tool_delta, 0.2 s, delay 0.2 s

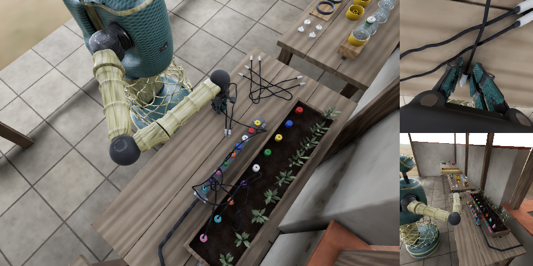R 41 1080 624, 0 100 0, -75 0 -66, 26. Camera 1100, -5 91 41, 100 5 0

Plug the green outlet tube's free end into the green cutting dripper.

R500500502500500500501
